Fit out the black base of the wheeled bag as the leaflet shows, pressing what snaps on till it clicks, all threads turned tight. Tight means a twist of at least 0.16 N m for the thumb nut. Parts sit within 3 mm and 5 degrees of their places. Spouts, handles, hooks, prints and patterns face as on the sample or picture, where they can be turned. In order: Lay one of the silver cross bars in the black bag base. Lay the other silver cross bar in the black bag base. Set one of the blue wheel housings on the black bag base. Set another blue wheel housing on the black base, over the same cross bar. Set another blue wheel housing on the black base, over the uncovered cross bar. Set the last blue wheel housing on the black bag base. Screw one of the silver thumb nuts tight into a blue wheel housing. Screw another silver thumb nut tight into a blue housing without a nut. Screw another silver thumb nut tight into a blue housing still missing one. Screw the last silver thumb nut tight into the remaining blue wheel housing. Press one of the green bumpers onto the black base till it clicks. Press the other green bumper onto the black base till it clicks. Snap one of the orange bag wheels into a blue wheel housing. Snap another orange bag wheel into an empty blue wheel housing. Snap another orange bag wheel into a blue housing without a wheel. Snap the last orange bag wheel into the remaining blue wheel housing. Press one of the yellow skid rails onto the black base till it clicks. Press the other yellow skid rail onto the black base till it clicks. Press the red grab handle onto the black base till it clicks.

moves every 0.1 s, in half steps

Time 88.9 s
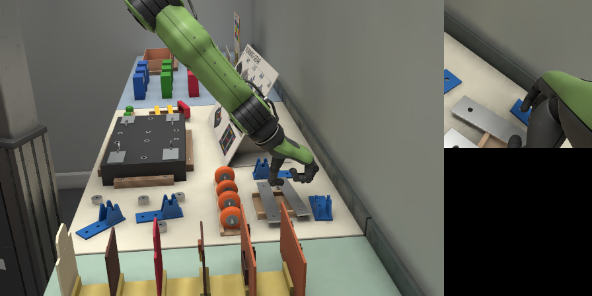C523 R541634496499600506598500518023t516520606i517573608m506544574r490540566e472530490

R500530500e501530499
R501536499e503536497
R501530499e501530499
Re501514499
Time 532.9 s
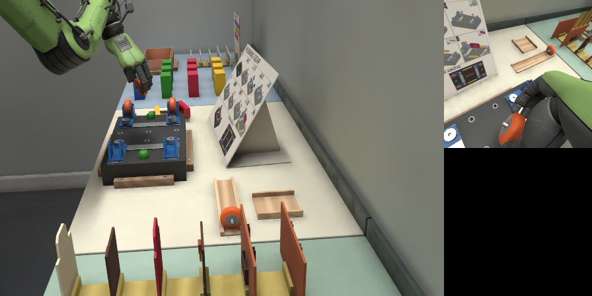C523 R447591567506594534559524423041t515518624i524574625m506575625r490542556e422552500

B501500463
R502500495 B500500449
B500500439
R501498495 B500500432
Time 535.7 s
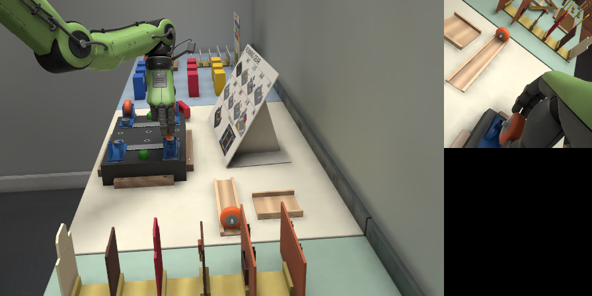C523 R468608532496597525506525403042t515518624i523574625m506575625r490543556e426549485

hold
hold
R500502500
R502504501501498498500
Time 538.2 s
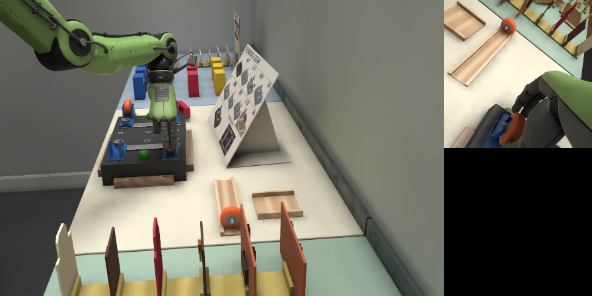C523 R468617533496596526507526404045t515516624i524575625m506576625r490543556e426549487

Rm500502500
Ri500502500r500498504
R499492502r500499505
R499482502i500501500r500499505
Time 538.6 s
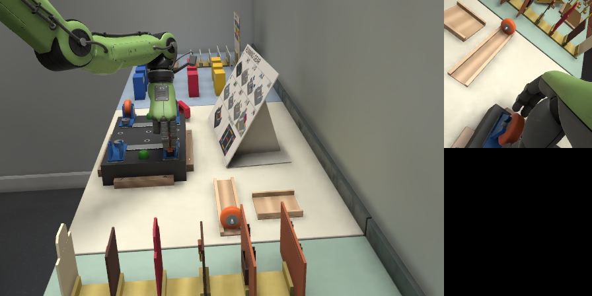C523 R468616533496596526507526404048t515515624i524578625m506578625r490542558e426549487

R500474500r500499505
R500470497r500499505
R500476494498500499500
R500484494r500499502
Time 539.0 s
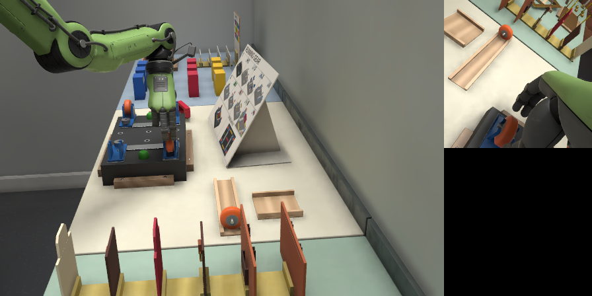C523 R468610532496597526507526404049t515515624i524578625m506578625r490541565e426549485

R501492496
hold
hold
hold
Rt500509500i500492500m500492500
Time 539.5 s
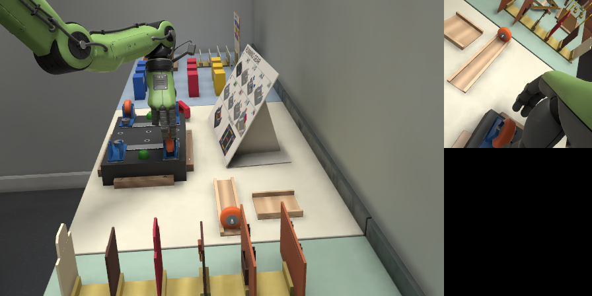C523 R468610532497597525507525404049t515515624i524578625m506578625r490540566e426550485

Rt500512500i500488500m500489500
Rt500512500i500488500m500488500
Rt500511500i500488500m500488500
Rt500508500i500495500m500493500
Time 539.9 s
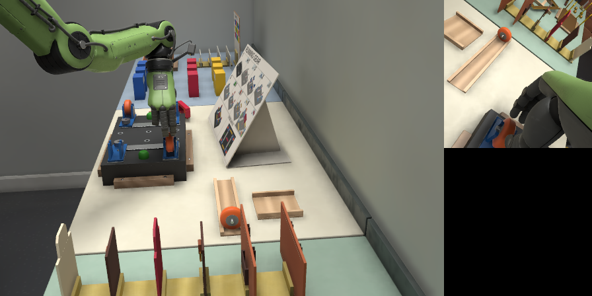C523 R468609532497597525507525404021t515528625i524564625m506564625r490540566e426550485

Rt501507498i500496499m500497499r500500499
Rt500502500i500497500m500497500r500501500
Rt500504499i500497500m500498500
Rt501513496i499493498m500493498r500500498
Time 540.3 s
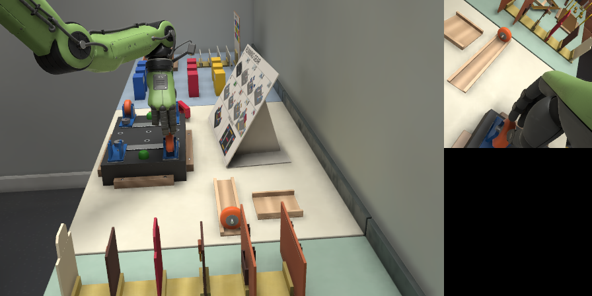C523 R468609532497597525507525404010t515534624i524559625m506559625r490541566e426550485

Rt500501500i500499500m500499500r500499500
Rt501507498i499496499m500496499r500500499
Rt499494502i501502501m500502501r500500501
Rt500502500i500499500m500498500r500501500
Rt499494502i501503501m500503501r500500501
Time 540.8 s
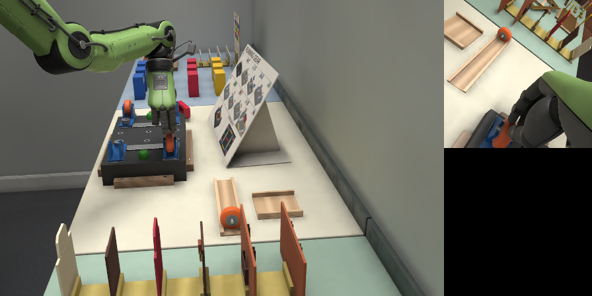C523 R468609532497597525507525404001t516540623i523556625m506556624r490540565e426550485

hold
hold
R500504500
R497510500
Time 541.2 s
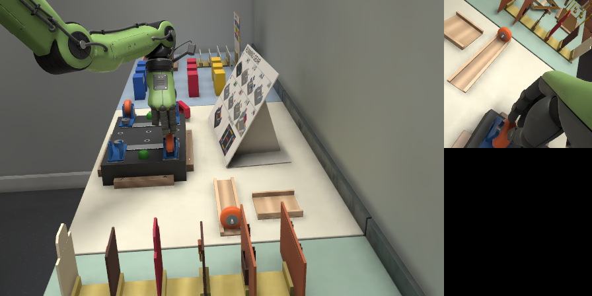C523 R468610532497597525507525404007t515536624i524558625m506558625r490540566e426550485

R497514500
R498514499
R498514499499500502500
R497518497
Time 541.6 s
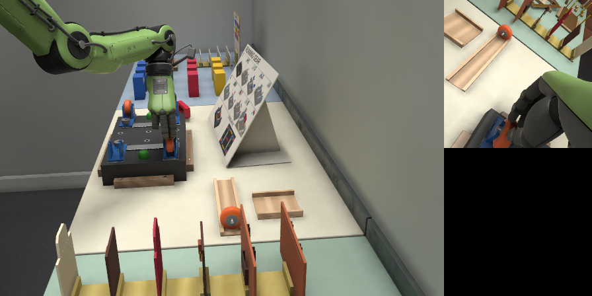C523 R468612531496597525507525403007t515535624i524558625m506557624r490540566e426549485

R497520500m500501502
R496526499499500502500
R496528499t500502500m500504504
R494532498t501504500m500506505
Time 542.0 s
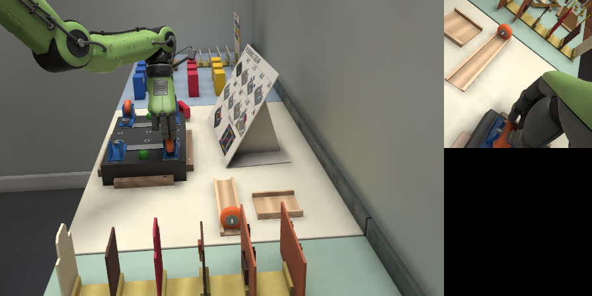C523 R468613531496597525507526404009t514532625i524558625m506553622r490540566e426549486

R494532498497500503500t501505499m501508506
Rt501506499m501509507
Rt501507498m501510507
Rt501508498m501511507
R494532498m501512508
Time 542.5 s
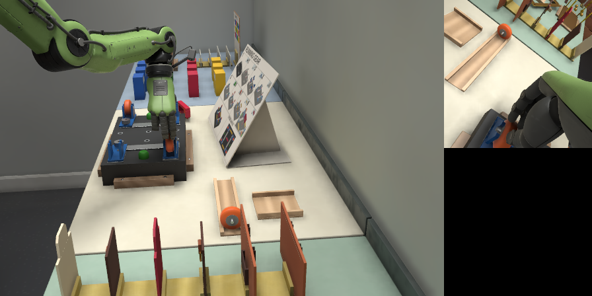C523 R468613531496597525507525404009t515532625i524558625m506554622r490540566e427549486

R494534498t501509498m500514509
R494538498t501510498m500515509
Rm500516510
Rt501511498m501517510
Rm501518510
Rt502512497
R494538498t502508497i500504500m500523510
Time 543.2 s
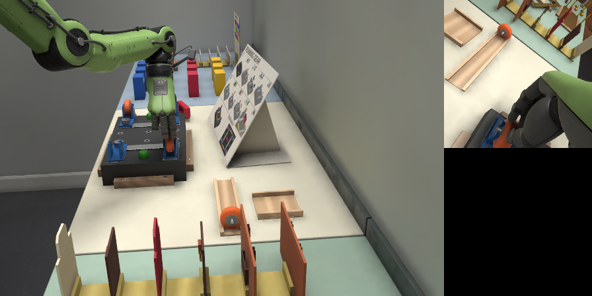C523 R468613531496597525507526404008t515533625i524558625m506554622r490540566e427549486

R496530499t501498497i500512500m500534508
R499522502499498502500t501486498i500520500m499545506
R500512503500498500500t501480498i500518500m499547504
R503494503501500498500t501480500m500508497
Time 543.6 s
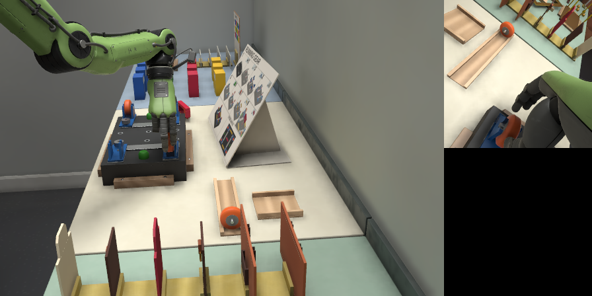C523 R468614533495597525508526404055t516519623i524579625m505599628r490540566e426549486

R501484498t500487500m501487497
R500484497t499496501m501484498
R498492499t499501502m500491499
R499498504
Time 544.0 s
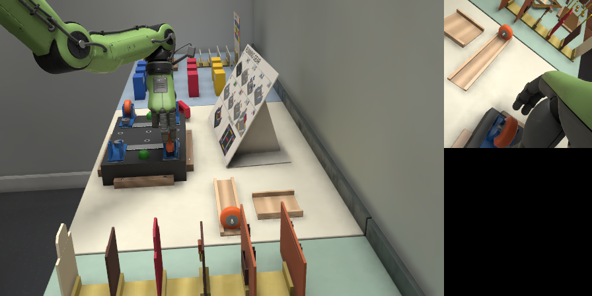C523 R468611532496597526508526404055t515512624i524581625m506583625r490540566e426550485

R499500504m500498500
R497502503
R497506500
R497514500
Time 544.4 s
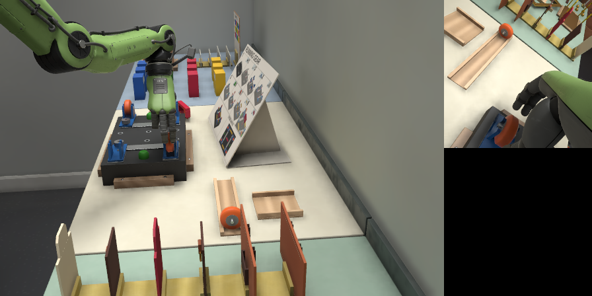C523 R468612533496597526507526404053t515513625i524581625m506581625r490540566e426549485

R499518502
R500520500
R500520500500500500500
R500520500
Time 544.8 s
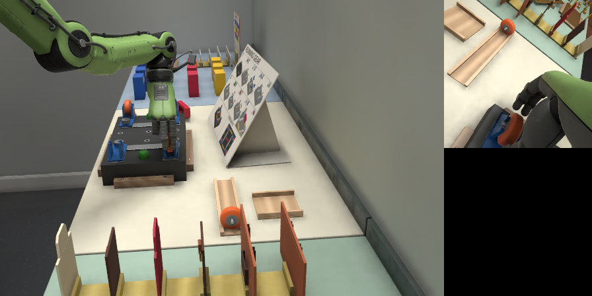C523 R468616533496596526507526404053t515513625i524581625m506581625r490540566e426549486

R500516500
R500512500500500500500
hold
R500502500
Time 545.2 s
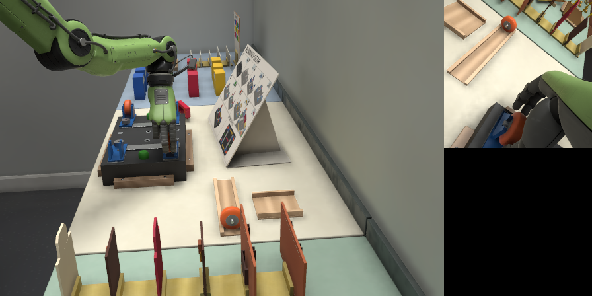C523 R468619533495596526507527404053t515513625i524581625m506581625r490540566e426549487

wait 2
Rt500504500i500495500m500495500
hold
Rt500499500i500495500m500495500
Ri500495500m500495500
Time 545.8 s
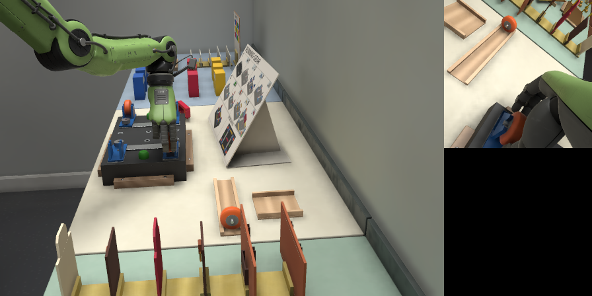C523 R468619533495596526507527404047t515513625i524576625m506575625r490540566e426549487

Ri500495500m500495500
Rt500501500i499500500m500499500
Rt500506499i499499499m500498499r500500499
Rt500508499i499498499r500500497
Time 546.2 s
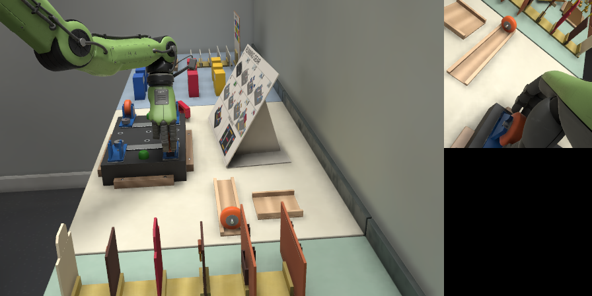C523 R468619533495596526507527404045t515514624i524574625m506574625r490540565e426549487

Ri500496500m500496499
Ri500495500r500500497
Rr500500497
Rm500496499r500500497
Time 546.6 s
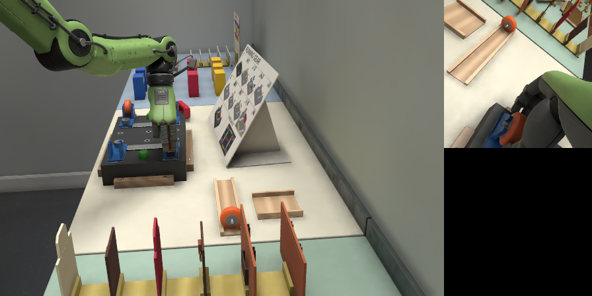C523 R468619533495596526507527404044t515514624i524573625m506573625r490540561e426549487

hold
Ri499497499r500501498
R500496503
R502492501
R502488501
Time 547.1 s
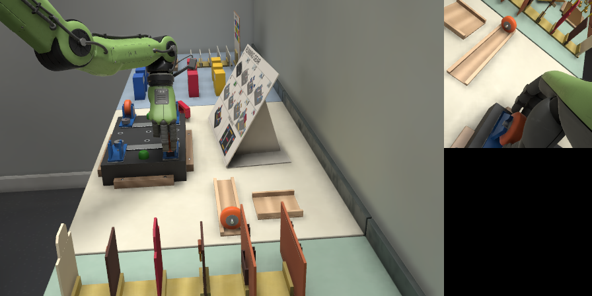C523 R468618533495596526507526404044t515514624i524574625m506573625r490541559e426549487

R499486502
Ri500496500r500501499
hold
hold
hold
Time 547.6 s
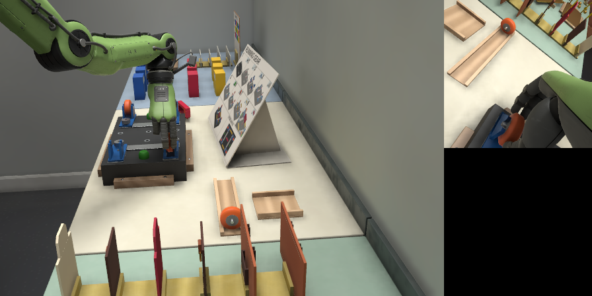C523 R468617533496596526507526404042t515517624i524574626m506574626r490542558e426549487

Rt500501500i499498500m500498500
Rt500499500i499500500m500499500
Rt500498500i500501500m500501500
Rt500497500i500503500m500503500
R500500500t500496500i500504500m500504500
Rt500495500i500508499m500508499r500499502
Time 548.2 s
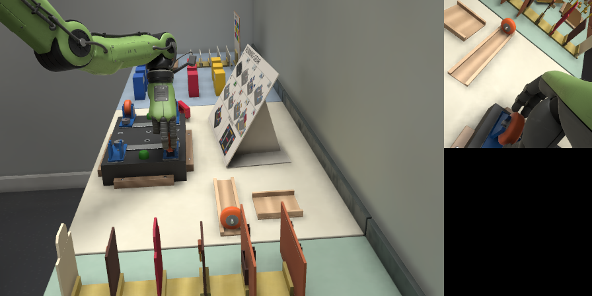C523 R468617533496596526507527404049t515513624i524578626m506578626r490542558e426549487

Rt500497500m500506499r500499505
Ri500503500r500499505
Rr500499505
hold
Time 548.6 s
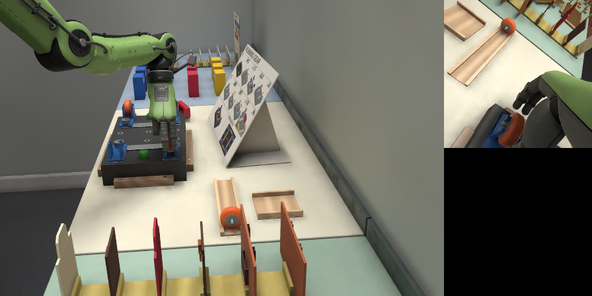C523 R468617533496596526507527404057t515511624i524583626m506583625r490540564e426549487

Rm500499500
Rr500500501
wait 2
R500484500
R505470497501496498500
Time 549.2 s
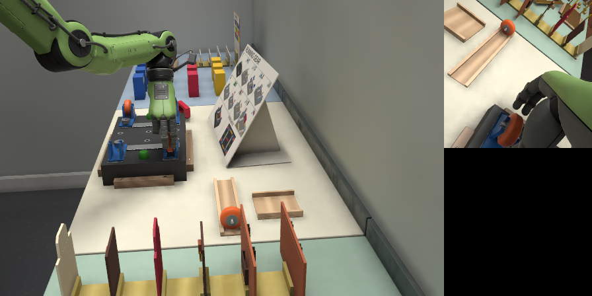C523 R468614533496596526508526404056t515511624i524582626m506582625r490540566e426549486

R528466476502478494500
R551472452505458491500
R567480436503444487500
R568486435500438484500
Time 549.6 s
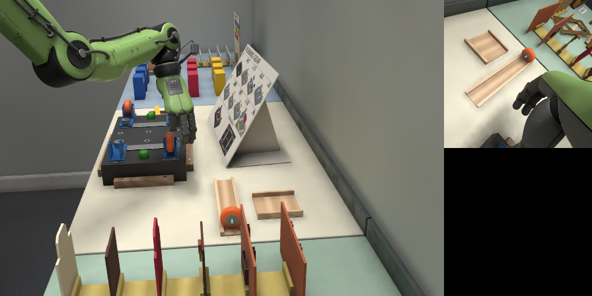C523 R478609524495596527534527410056t515511624i524582626m506582625r490540566e429553473

R558484441497438485500
R546480449495442485500
R531482463495456488500
R517488477496472492500
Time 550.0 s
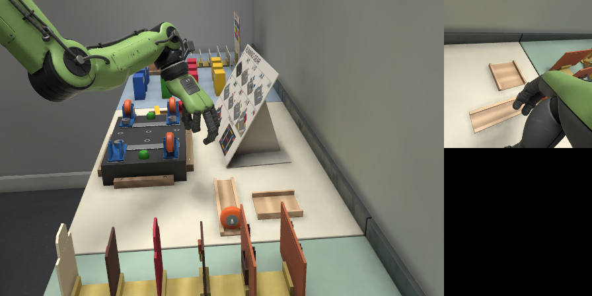C523 R488606513495598522571519433056t515511624i524582626m506582625r490540566e433554457

R506494490498486496500
R503498497
hold
hold
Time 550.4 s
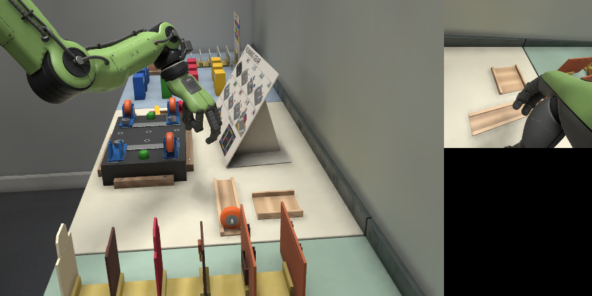C523 R489605512495598521574517435056t515511624i524582626m506582625r490540566e433554455

B500500494
B500500480
B500500462
R501500496 B500500451
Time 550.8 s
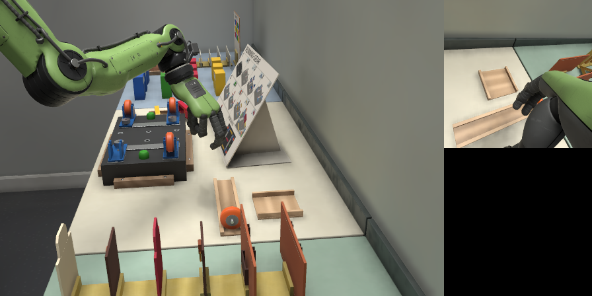C523 R493605501497598521569517430056t515511624i524582626m506582625r490540566e434554450

B500500450
R500500500500500500500 B500500461
B500500480
hold
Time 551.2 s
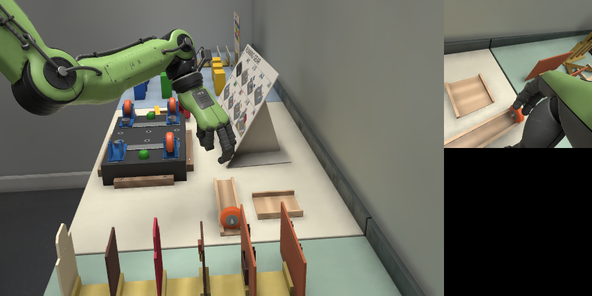C523 R497605486499598521562517424056t515511624i524582626m506582625r490540566e433554439

R498498503
R499498502
hold
hold
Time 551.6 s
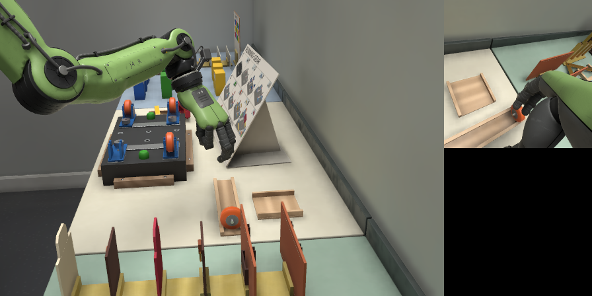C523 R497605487499598521562517424056t515511624i524582626m506582625r490540566e433554439

hold
hold
R503504495498492499500
R507512488497484498500
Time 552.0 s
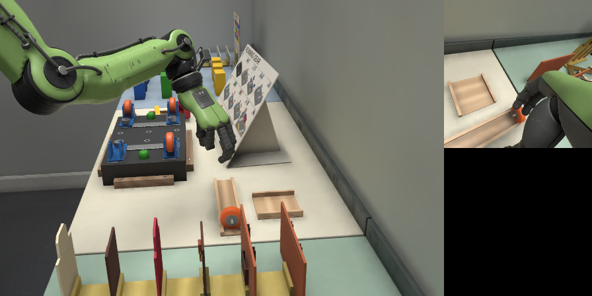C523 R497606486498598520565516426056t515511624i524582626m506582625r490540566e433554439

R514522476494470494500
R521528466491456492500
R522530459487446490500
R520530458486444489500
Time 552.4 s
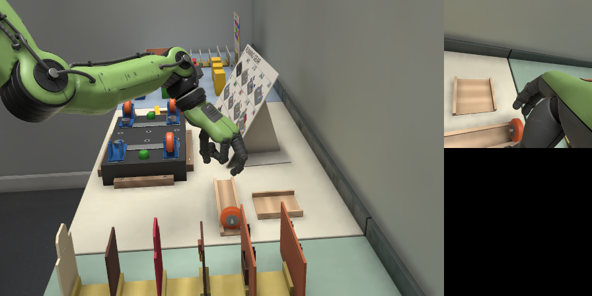C523 R501612479498599512587508451056t515511624i524582626m506582625r490540566e432553430

R518528457483442490500
R515526460483444490500
R513528463483446490500
R510530468486454492500
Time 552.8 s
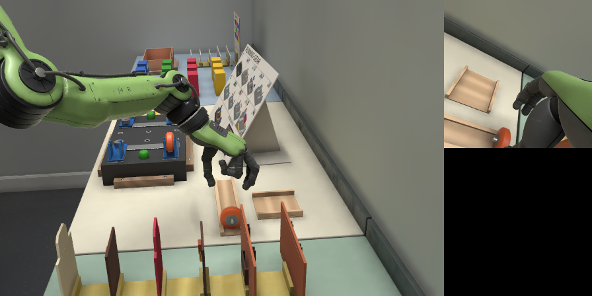C523 R505618470503600500599497489056t515511624i524582626m506582625r490540566e431551420

R505530480493472496500
R502528492498488499500
R500516500
R499504502
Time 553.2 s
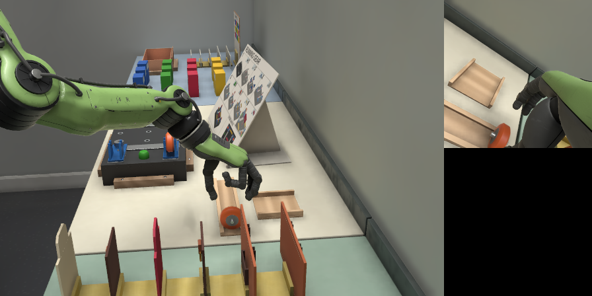C523 R505623468504600498600496499056t515511624i524582626m506582625r490540566e430552418

hold
hold
R501516498500498500500
R501532498501496503500
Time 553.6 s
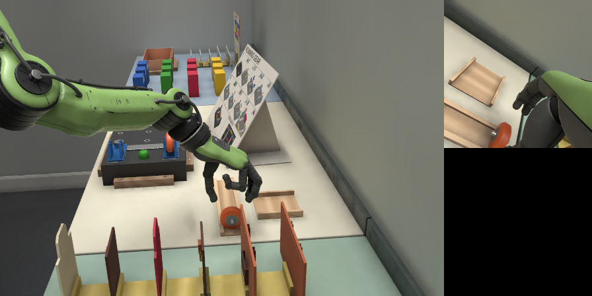C523 R505625468503600498600497500056t515511624i524582626m506582625r490540566e430552419

R500540500
R500540500502498504500
R500534500
R500524500501500503500
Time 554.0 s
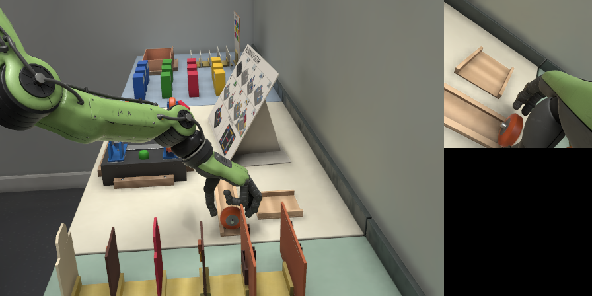C523 R505632468501600499600499501056t515511624i524582626m506582625r490540566e429554423

R500512500
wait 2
R500498500
Rt500505500i499496500m501496500
Ri499495500m501495500
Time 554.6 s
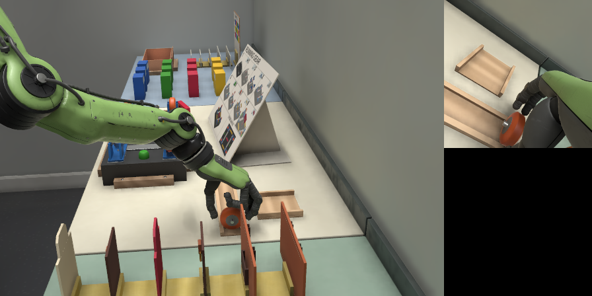C523 R505634468500600500600500501056t515511624i524582626m506582625r490540566e429554424

Rt500505500i500495500m500495500
Rt500504500i500495500m500495500
Rt500504500i500495500m500495500
Rt500499500i500494500m500499500
